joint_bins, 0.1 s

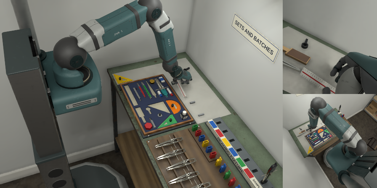R joints -12 70 93 -18 25, 632 147 841, -3 26 -97, 99 -14 -7, 18, tips 17 24 106, 17 70 108, 6 44 75. Torso joints 808. Base. Camera -33 -840 1893, 29 66 -70, 93 -38 3

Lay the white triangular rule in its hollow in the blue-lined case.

128 130 126 128 128 49 128 128 128 128 128 128 128 128 128 128 128 128 128
